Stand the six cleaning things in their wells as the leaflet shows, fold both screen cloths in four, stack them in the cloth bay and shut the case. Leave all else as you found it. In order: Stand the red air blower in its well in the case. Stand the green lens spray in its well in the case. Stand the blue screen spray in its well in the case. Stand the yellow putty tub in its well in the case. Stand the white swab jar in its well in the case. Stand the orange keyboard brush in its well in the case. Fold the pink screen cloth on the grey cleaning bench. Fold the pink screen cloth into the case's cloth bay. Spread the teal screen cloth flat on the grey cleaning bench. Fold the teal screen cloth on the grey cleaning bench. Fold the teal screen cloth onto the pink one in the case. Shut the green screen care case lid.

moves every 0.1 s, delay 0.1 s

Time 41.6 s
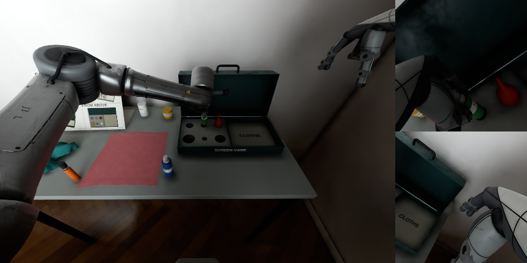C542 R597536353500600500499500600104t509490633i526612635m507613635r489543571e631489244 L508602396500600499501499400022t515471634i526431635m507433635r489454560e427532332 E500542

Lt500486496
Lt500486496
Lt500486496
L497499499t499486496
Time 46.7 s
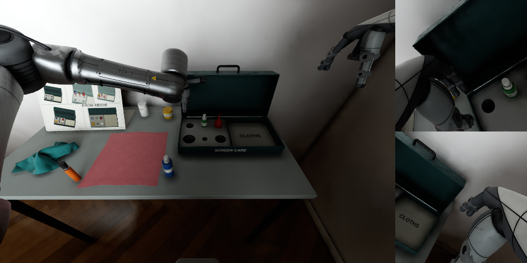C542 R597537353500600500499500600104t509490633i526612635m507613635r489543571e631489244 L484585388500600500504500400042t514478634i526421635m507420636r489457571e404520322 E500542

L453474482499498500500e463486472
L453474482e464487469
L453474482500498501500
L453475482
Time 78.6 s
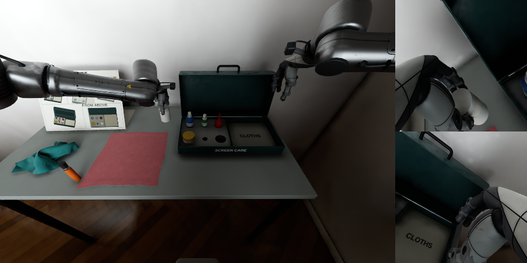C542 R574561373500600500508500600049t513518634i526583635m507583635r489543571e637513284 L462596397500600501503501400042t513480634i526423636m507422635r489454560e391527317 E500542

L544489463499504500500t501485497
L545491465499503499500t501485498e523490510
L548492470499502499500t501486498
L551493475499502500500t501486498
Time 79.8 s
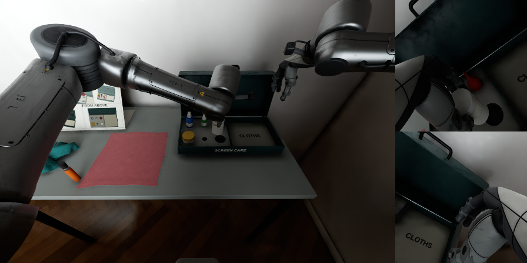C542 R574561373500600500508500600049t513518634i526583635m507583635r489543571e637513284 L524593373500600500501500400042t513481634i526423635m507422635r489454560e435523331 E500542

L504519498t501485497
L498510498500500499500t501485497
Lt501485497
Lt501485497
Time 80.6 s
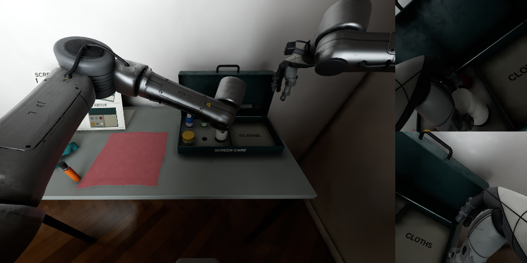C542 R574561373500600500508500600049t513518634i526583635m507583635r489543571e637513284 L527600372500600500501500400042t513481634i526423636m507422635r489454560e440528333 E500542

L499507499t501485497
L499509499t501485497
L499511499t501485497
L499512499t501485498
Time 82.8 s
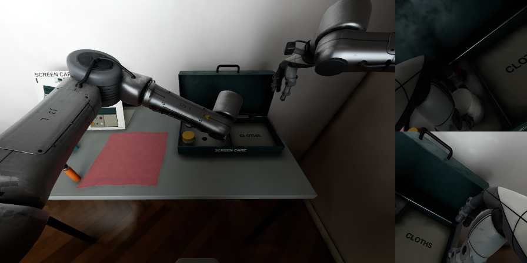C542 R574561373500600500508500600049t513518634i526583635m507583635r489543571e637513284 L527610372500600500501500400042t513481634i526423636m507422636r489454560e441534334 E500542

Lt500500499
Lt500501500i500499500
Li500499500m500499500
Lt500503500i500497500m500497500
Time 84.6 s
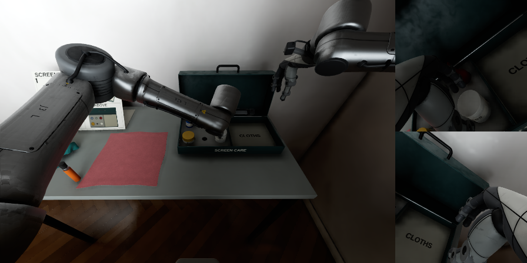C542 R574561373500600500508500600049t513518634i526583635m507583635r489543571e636513284 L524604372500600500498500400061t512488634i526411636m507411636r489457571e438531333 E500542

L444492490500517500500
L443495490500517500500
L443497489499517500500
L444496489499517500500e438495472
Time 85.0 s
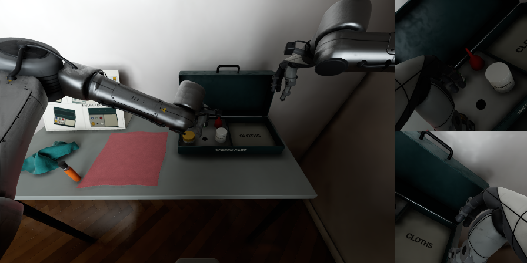C542 R574561373500600500508500600049t513518634i526583635m507583635r489543571e637513284 L502601368500600501475501403061t512488634i526411636m507411636r489457571e413528328 E500542

L444496489500517500500e441493467
L444496490500517500500
L444497490499517500500
L444496490499517501500
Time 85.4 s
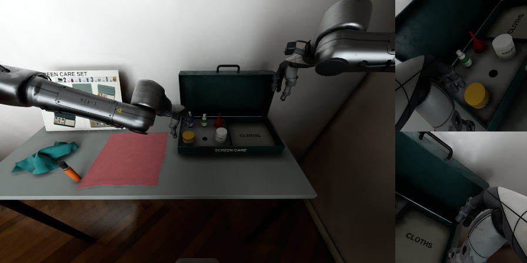C542 R574561373500600500508500600049t513518634i526583635m507583635r489543571e637513284 L480600364500600501452501412061t512488634i526411636m507411636r489457571e388525314 E500542

L444496490499517500500
L445495490500517500500e468483457
L445496489500516500500
L445496488499514500500
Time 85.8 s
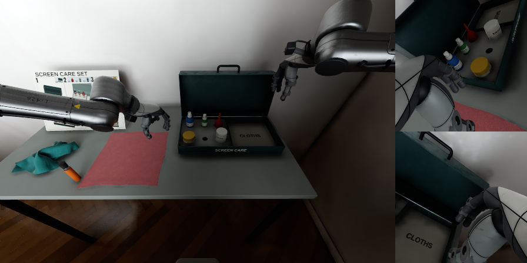C542 R574561373500600500508500600049t513518634i526583635m507583635r489543571e637513284 L457599360500600501432501427061t512488634i526411636m507411636r489457571e371521296 E500542

L446497486499510501500
L447497483499505501500
L448497479499500501500
L449497476499495501500
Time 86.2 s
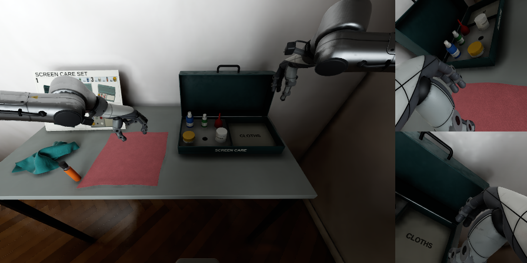C542 R574561373500600500508500600049t513518634i526583635m507583635r489543571e637513285 L435597354501600500424501435061t512488634i526411636m507411636r489457571e361517277 E500542

L450498474499492501500
L451498474499490501500
L451498473499490501500
L451498473499489501500
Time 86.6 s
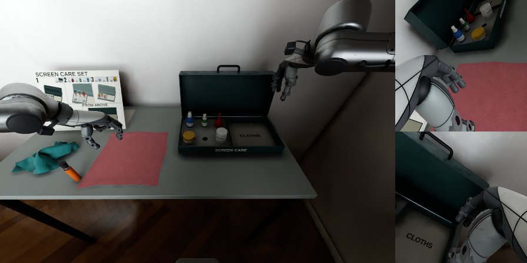C542 R574561373500600500508500600049t513518634i526583635m507583635r489543571e637513285 L414597343500600501431501427061t512488634i526411636m507411636r489457571e354519256 E500542

L451498473499489500500
L451498474499489500500
L452498474499490501500e499511456
L455500475499491501500
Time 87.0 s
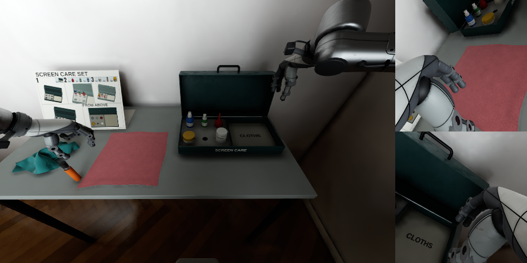C542 R574561373500600500508500600049t513518634i526583635m507583635r489543571e637513285 L394596332501600500444501417061t512488634i526411636m507411636r489457571e351523234 E500542

L466505481499493500500
L478510488499495501500
L491508495
L498503498500499501500
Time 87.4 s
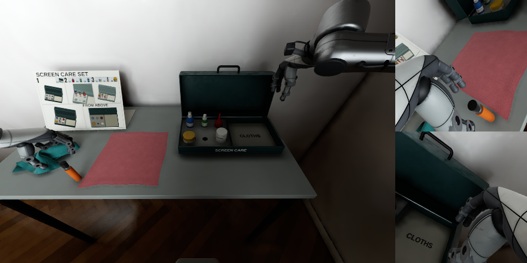C542 R574561374500600500508500600049t513518634i526583635m507583635r489543571e637513285 L381599326500600500451500413061t512488634i526411636m507411636r489457571e352527221 E500542

hold
hold
hold
hold
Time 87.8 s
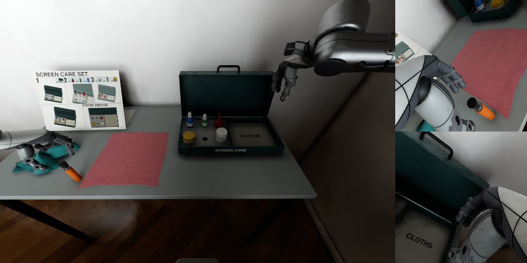C542 R574561373500600500508500600049t513518634i526583635m507583635r489543571e637513285 L381599325500600500452500413061t512488634i526411636m507411636r489457571e352527221 E500542

L502499500
hold
L502499499
hold
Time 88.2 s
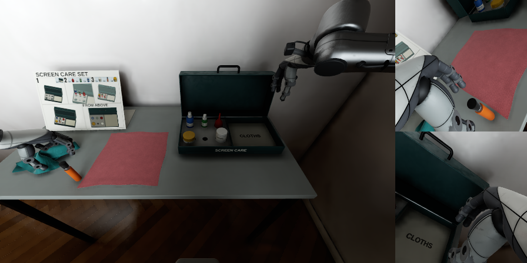C542 R574561373500600500508500600049t513518634i526583635m507583635r489543571e637513285 L381599326500600500452500413061t512488634i526411636m507411636r489457571e352527221 E500542

hold
hold
L504507497
L507514495
L506520495
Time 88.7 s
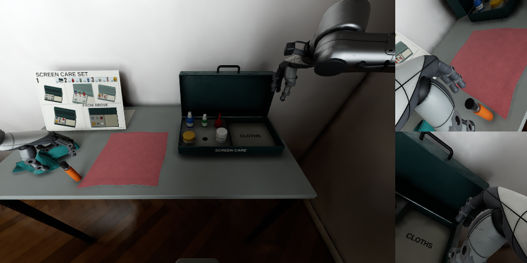C542 R574561373500600500508500600049t513518634i526583635m507583635r489543571e637513285 L382602325500600500451500413061t512488634i526411636m507411636r489457571e352526221 E500542

L503523498
L501525499
L501523499
L500514498
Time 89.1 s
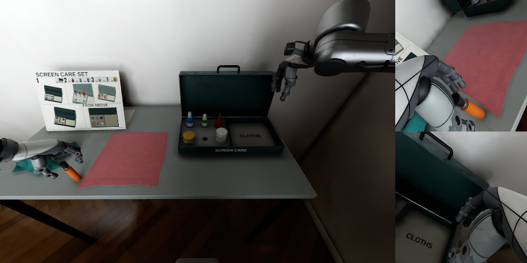C542 R574561374500600500508500600049t513518634i526583635m507583635r489543571e637513285 L383611324500600499451499413061t512488634i526411636m507411636r489457571e352525224 E500542

L500505498
hold
hold
Lt500498500i500501500m500502500
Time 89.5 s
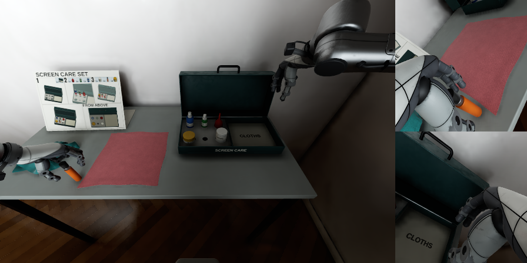C542 R574561373500600500508500600049t513518634i526583635m507583635r489543571e637513285 L383614324500600500451500413061t512488634i526411636m507411636r489457571e351525226 E500542

Lt501495500i500505500m500505500
Lm500505500
Lt501496500i500505500m500506500
Lt501496500i500506499m500506499
Li500506499m500506499
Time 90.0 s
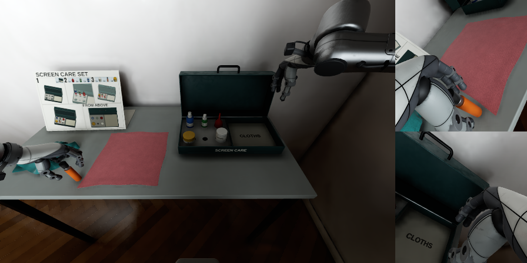C542 R574561373500600500508500600049t513518634i526583635m507583635r489543571e637513285 L383614324500600500451500413049t513482634i526417636m507417636r489457571e351525226 E500542

Lt501496500i500505500m500505500
Lt501496500i500504500m500504500
Li500504500m500504500
Lt501496500i500505500m500505500
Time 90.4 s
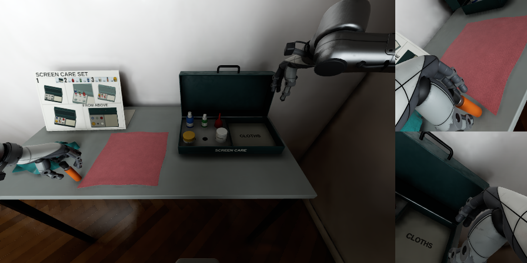C542 R574561373500600500508500600049t513518634i526583635m507583635r489543571e637513285 L383614324500600500452500413038t514478634i526423635m507424635r489457571e351525226 E500542

Li500504500m500505500
Lt501496500i500504500m500505500
Lt501496500i500504500m500505500
Li500504500m500505500
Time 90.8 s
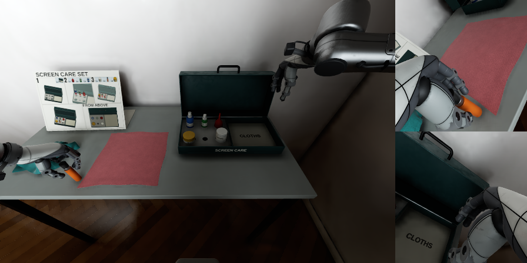C542 R574561373500600500508500600049t513518634i526583635m507583635r489543571e637513285 L383614324500600500452500413028t515474634i526429635m507430635r489457571e351525226 E500542

Lt501496500i500504500m500505500
Li500504500m500505500
Lt501496500i500504500m500505500
Lt500499500i500505500m500502500
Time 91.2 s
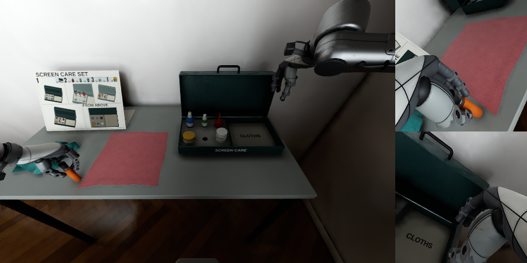C542 R574561373500600500508500600049t513518634i526583635m507583635r489543571e637513285 L383614324500600500451500413019t515470634i526434635m507436635r489457571e351525226 E500542

Lt500501500i500505500m500499500
Li500505500
Li500505500
Lt501493499i499501499m499504499
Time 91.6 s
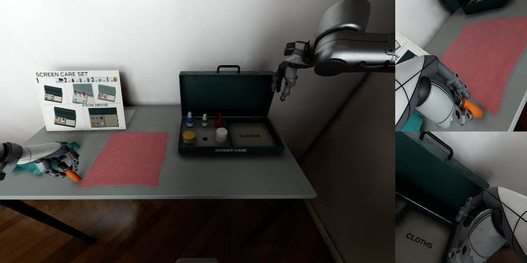C542 R574561373500600500508500600049t513518634i526583635m507583635r489543571e637513285 L383614324500600500451500413018t515471634i526439636m507435636r489457571e351525226 E500542

Lt501489498i499501499m499505498r500500497
Lt501491499
Lt500492498i499503498r500500497
Lt500492498i499505498m500505498r500500497
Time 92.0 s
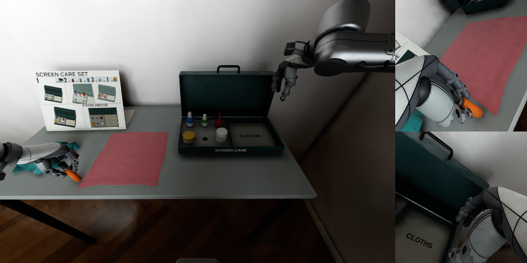C542 R574561373500600500508500600049t513518634i526583635m507583635r489543571e637513285 L383614324500600500452500413015t515468634i526438635m506437635r489457569e351525226 E500542

Lt500491497r500500497
Lt500491498r500500497
Lt500491498r500499497
Lt500491498r500499497
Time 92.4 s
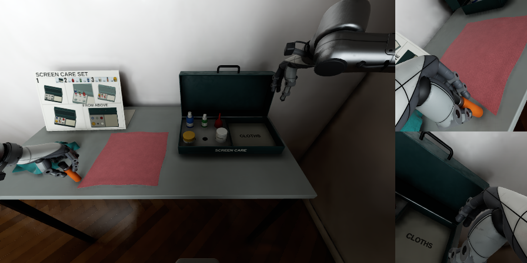C542 R574561373500600500508500600049t513518634i526583635m507583635r489543571e637513285 L383614324500600500452500413014t515468634i526439635m506437635r489456565e351525226 E500542

Lt500491498r500499497
Lt500491498
Lt500491498r500499498
Lt500491498
Lt500491498r500498499
Lt500491498
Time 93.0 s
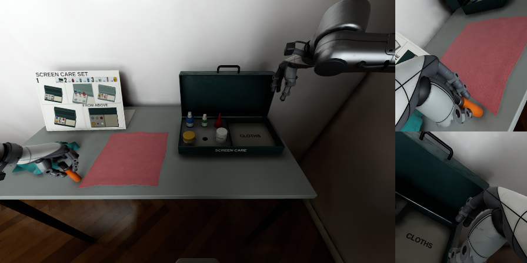C542 R574561373500600500508500600049t513518634i526583635m507583635r489543571e637513285 L383614324500600500451500413014t515468634i526439635m506437635r489454560e351525226 E500542

Lt500491498i499504499
Lt499491498
Lt499491498
Lt499491498
Lt499491497
Lt499491497
Lt499491497
Lt499491498
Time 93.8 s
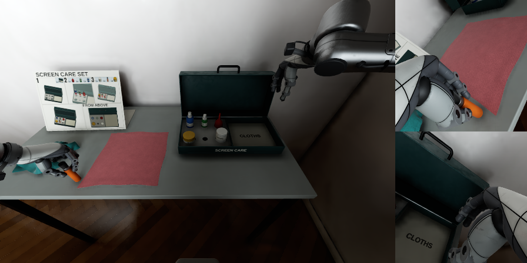C542 R574561373500600500508500600049t513518634i526583635m507583635r489543571e637513285 L383614324500600500452500413014t516468634i526438635m506437635r489453560e351525226 E500542

Lt499491498
Lt499491498
Lt499491498
Lt499491498
Lt499491498
L501497500t498491498
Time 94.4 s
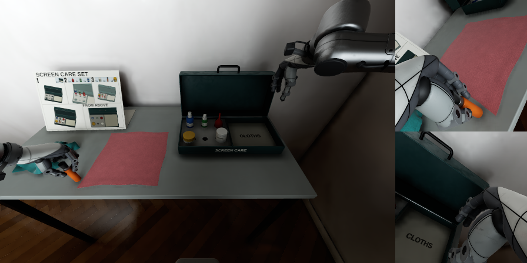C542 R574561373500600500508500600049t513518634i526583635m507583635r489543571e637513285 L383614324500600500452500413014t515468634i526439635m506437635r489453560e351525226 E500542

L504487502500501500500t498491498
L510477506500502500500t498491498
L524474516500505500500t498491497
L536477525500508500500t498491497
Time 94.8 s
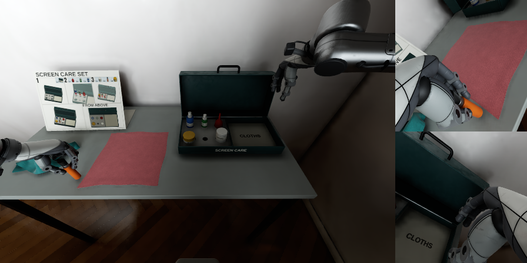C542 R574561373500600500508500600049t513518634i526583635m507583635r489543571e637513285 L385610326500600500450500413015t515468634i526439635m506437635r489453560e352525226 E500542

L543480530500509500500t498491497
L544482531500509500500t498491498
L544483531500509499500t498491498
L544483530501510499500t498491498
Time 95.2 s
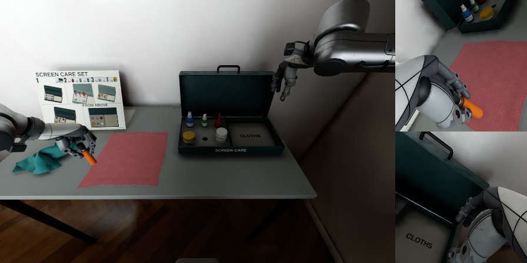C542 R574561374500600500508500600049t513518634i526583635m507583635r489543571e637513285 L401601337500600499440499420014t516468634i526439635m506437635r489453560e351522242 E500542

L544483530501509500500t498491498e513486551
L545483530501509500500t498491498
L546484528500506500500t498491498
L547486525500503500500t497491498
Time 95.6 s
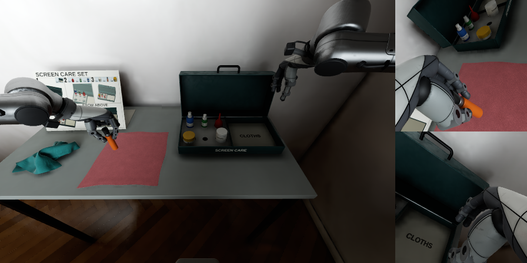C542 R574561373500600500508500600049t513518634i526583635m507583635r489543571e637513285 L419595351500600500430500428015t515468634i526439635m506437635r489453560e356517263 E500542

L550490521501498500500t497490497e522490543
L552493517501493499500t497490497e524492541
L554496512501488499500t497489497i499505498m500506498
L555499508501485500500t497488497i499506498m500507497
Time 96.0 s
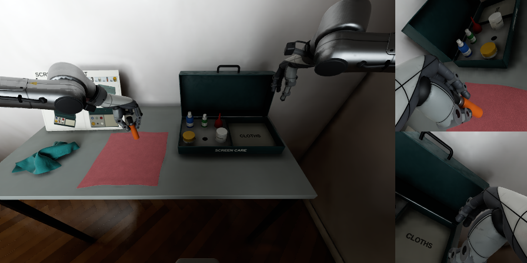C542 R574561373500600500508500600049t513518634i526583635m507583635r489543571e637513285 L439590360500600499431499427014t516468634i526438635m506437635r489453560e365513281 E500542

L555500507501483500500t497487497
L556500506501482499500t497487496
L556501506501481499500t497487496
L556501506501482499500t497487496e545502544
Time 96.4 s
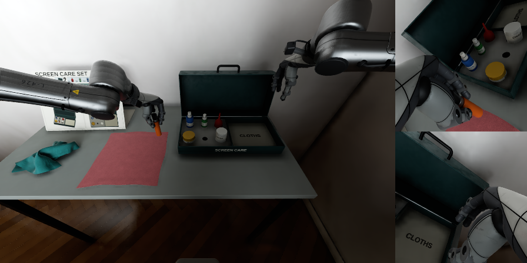C542 R574561373500600500508500600049t513518634i526583635m507583635r489543571e637513285 L462590365499600499450499413014t516468634i526439635m507437635r489453560e376514298 E500542

L555500507501482500500t497487496e552498542
L555500506501482500500t497487496e558499539
L555500506501482500500t497487496e561500535
L554502506501482500500t497487497e563500530
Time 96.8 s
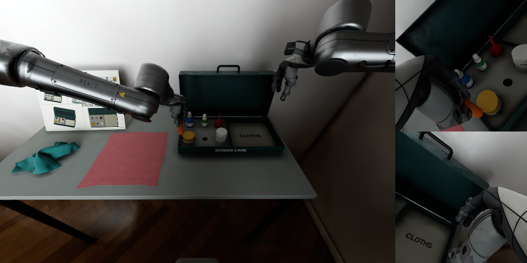C542 R574561373500600500508500600049t513518634i526583635m507583635r489543571e637513284 L485591368500600499474499403014t516468634i526439635m507437635r489453560e397514315 E500542

L551506506500483500500t497487497e563504526
L545512505500485500500t497487496e558510521
L528519503501491499500t497487496e539516515
L510522501501496499500t497487496e517516509
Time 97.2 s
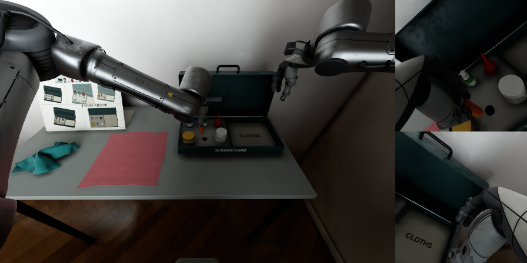C542 R574561373500600500508500600049t513518634i526583635m507583635r489543571e637513284 L506594371500600499498499400014t516468634i526439635m507437635r489453560e422515327 E500542

L499515499t497487496e504512505
Lt496492498i499504499m500505498
L498500498t496492498
Lt496492498
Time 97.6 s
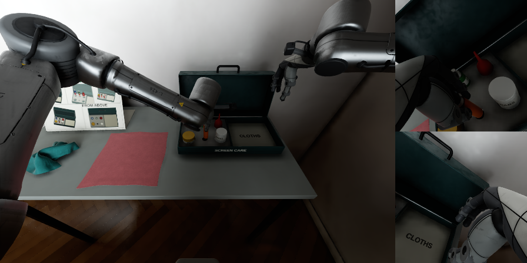C542 R574561373500600500508500600049t513518634i526583635m507583635r489543571e637513284 L509600371500600500502500400014t516468634i526439635m507437635r489453560e426519329 E500542

Lt496491497
Lt496491497
L497499499t496491497
L497499499t496491498
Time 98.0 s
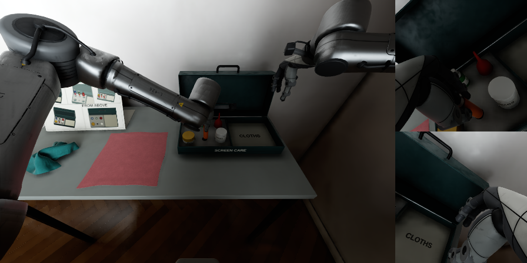C542 R574562373500600500508500600049t513518634i526583635m507583635r489543571e637513284 L509601372500600500502500400014t515469634i526439635m507437635r489453560e426519329 E500542

Lt496491498
Lt496491498
Lt496491498
Lt496491497
L498500499t496491497
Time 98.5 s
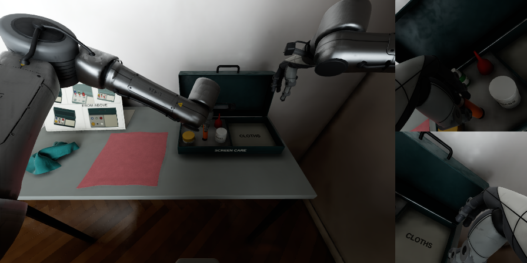C542 R574561373500600500508500600049t513518634i526583635m507583635r489543571e637513284 L509601372500600500502500400015t515469634i526439635m507437635r489453560e425519329 E500542

L498502500t496491497
L498504501t496491498
L498506502t496491498
L498508501t496491498
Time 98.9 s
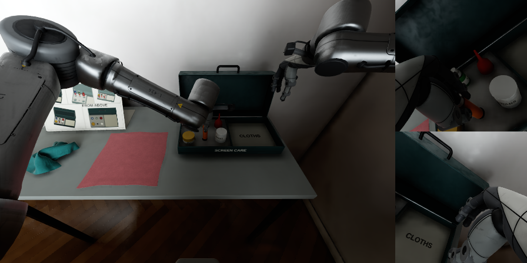C542 R574561373500600500508500600049t513518634i526583635m507583635r489543571e637513284 L508602372500600500502500400015t515469634i526439635m507437635r489453560e425520329 E500542

L499511500t496491498
L499512499t496491498
L499513499t496491498
L499512499t496491497
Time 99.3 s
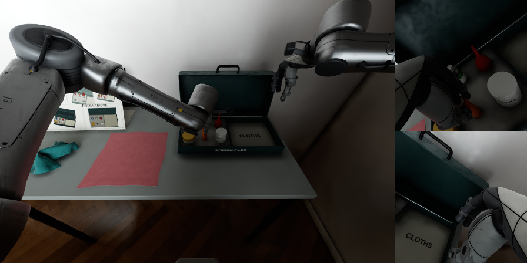C542 R574561373500600500508500600049t513518634i526583635m507583635r489543571e637513284 L508606373500600499502499400015t515469634i526439635m507437635r489453560e425524330 E500542

L499510499t496491497
L499506499t496491497
Lt496491498
L499500499t496491498
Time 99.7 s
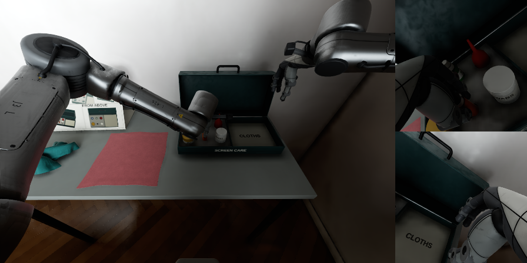C542 R574562373500600500508500600049t513518634i526583635m507583635r489543571e637513284 L508611373500600499502499400015t515469634i526439635m507437635r489453560e426527331 E500542

Lt496491498
Lt496491498
R493502499500499500500t500497500i500503500m500503500 Lt498495499i499502499m500503499
R482510500500497500500m500504500 Lt500499500i500501500m500501500
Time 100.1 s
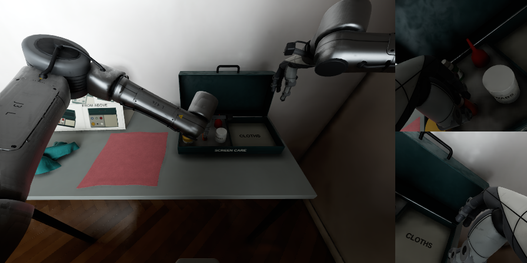C542 R574561373500600500508500600049t513518634i526583635m507583635r489543571e637513284 L508611373500600500502500400015t515469634i526439635m507437635r489453560e426527331 E500542

R470519501500494500500i500503500 L499498498t500501500i500499500m500499500
R459526501500492500500
R452531501500490500500t500499500 Lt500501500i500499500m500499500
R450532501500490500500e480511533 L499499498i500498500m500499500
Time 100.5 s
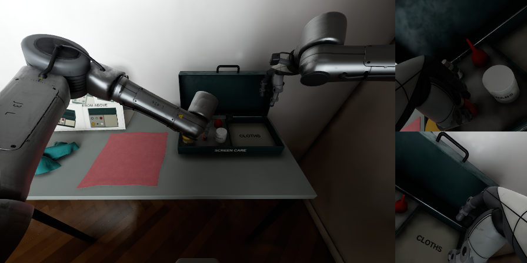C542 R563569374500600500500500600055t513516634i526586635m507587635r489543571e633515291 L508611372500600500502500400018t515471634i526438636m507436636r489453560e426527331 E500542

R450532501500490501500 L499499497t499504500i500495500m500495500
R450531501501490501500 L499498497t499507500i500489500m500489500r500502505
R454529501501491501500 L499493498t498510500i500486500m500487500r500503507e503494499
R462524501501492500500 L499482498t498510500i500486500m500488500r500503507
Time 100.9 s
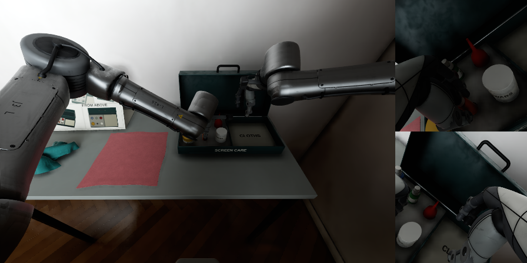C542 R543582374500600499486501599056t513515634i526587635m507587635r489543571e625521305 L508610372500600500502500400027t514474634i526432636m507430636r489454561e426527331 E500542

R473517500500494500500 L494471499500501500500t498511500i500487500m500489500r500501506
R486507499 L484464499500502500500i500491500m500492500
L472467500500504500500t499503500
L461475501500505500500r500500501e460484483
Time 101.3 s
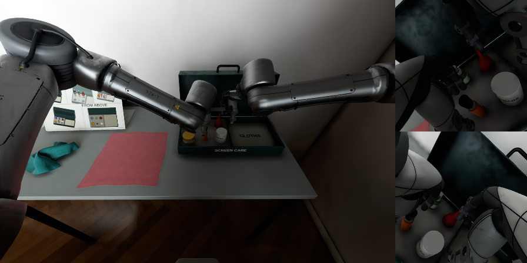C542 R531590374500600499477501597056t513515634i526587635m507587635r489543571e618525312 L506601372500600500500500400055t512487634i526415636m507415636r489456570e422519328 E500542

L453485502500506500500t500498500e455490481
L450490502500507500500t500498500e453495479
L450491502500507500500e454499477
R500500499 L450492502500507500500e455499474
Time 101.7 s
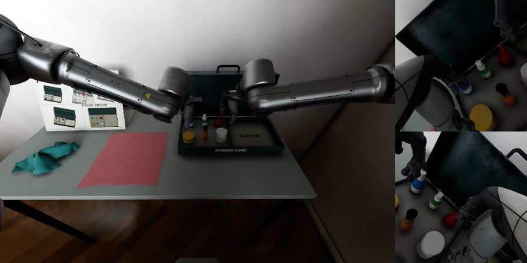C542 R531590375500600500477500597056t513515634i526587635m507587635r489543571e618526313 L488593373500600500492500400056t513486634i526414636m507414636r489456571e404515320 E500542

L454493502500507500500
L462493501500506500500
L473495500
L487497500
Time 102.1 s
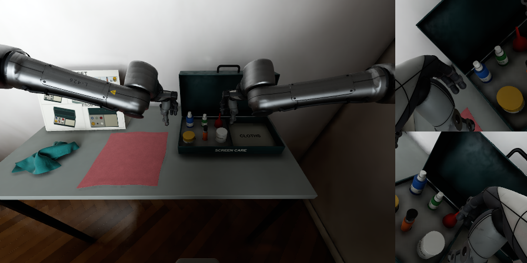C542 R531590375500600500477500597056t513515634i526587635m507587635r489543571e619526313 L470590374501600500482500402056t513486634i526414636m507414636r489456571e387514309 E500542

L497499500499500501500
hold
hold
hold
